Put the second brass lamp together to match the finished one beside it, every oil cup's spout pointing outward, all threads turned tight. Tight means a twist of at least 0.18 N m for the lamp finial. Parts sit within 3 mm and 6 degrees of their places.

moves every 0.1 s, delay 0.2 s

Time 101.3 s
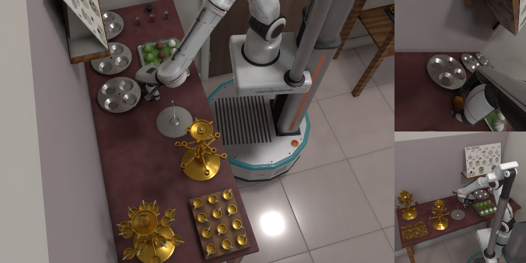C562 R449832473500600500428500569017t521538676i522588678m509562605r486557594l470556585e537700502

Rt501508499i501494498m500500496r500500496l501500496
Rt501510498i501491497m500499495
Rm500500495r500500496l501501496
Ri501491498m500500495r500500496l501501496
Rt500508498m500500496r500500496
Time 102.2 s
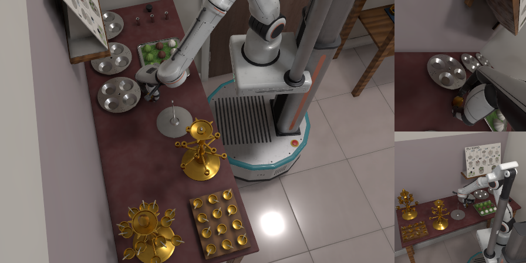C562 R449832473500600500428500569013t521540676i522587678m509562597r487557586l470557578e537700502

Rm500500496l500501497
R500496501499500500500
R500493501m500501497r500502498l500501498
R501489501
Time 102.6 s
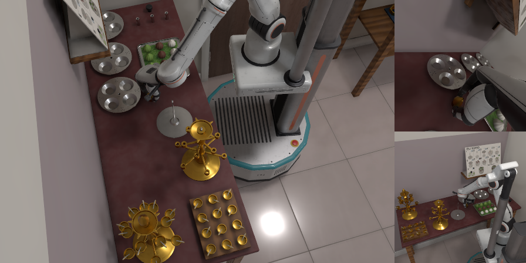C562 R449832473500600500428500569013t521540676i522587678m510562591r486558581l469559573e537700503

R502485499
R502480496500499500500r500502499
R502474490500496500500
R504470483500493500500
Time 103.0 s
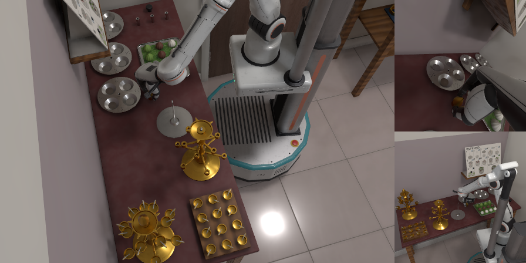C562 R449827473500600500428500569014t521540676i522587678m510563589r486560580l469559572e540698505

R507467474500490500500
R510464466500487499500
R512462462500485499500
R514461461500484500500
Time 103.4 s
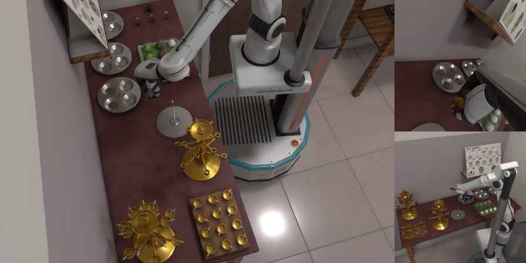C562 R450816465500600500421500562014t521540676i522587678m510563589r486561579l469559572e545696507

R517461462500483500500
R519462464499483500500
R521462465498482499500
R523461466499482499500
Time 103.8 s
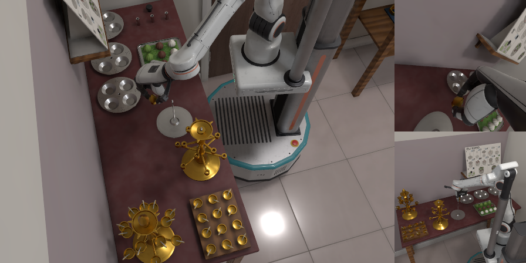C562 R456800448500600501409499541014t521540676i522587678m510563589r486561579l469559572e552694509

R524461466499481500500
R525463467498481499500
R527464468499481499500
R528464468499481499500
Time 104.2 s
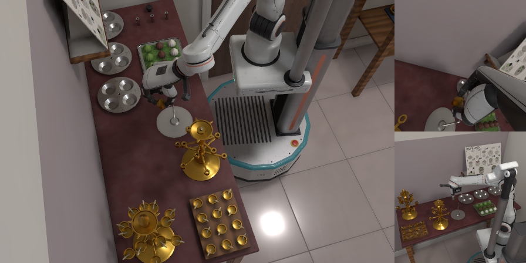C562 R466784433499600501401499515014t521540676i522587678m510563589r486561579l469559572e559692514

R530466467499481499500
R531467468499481499500
R533470469499482499500
R534473470499484499500
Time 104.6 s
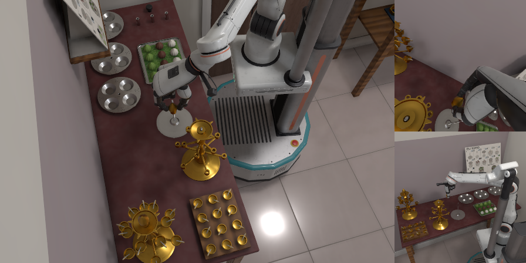C562 R479769418500600501401500487014t521540676i522587678m510563589r486561579l469559572e562692517

R533477472499486499500
R529483476499488499500
R523491482499490499500
R516500488499493499500
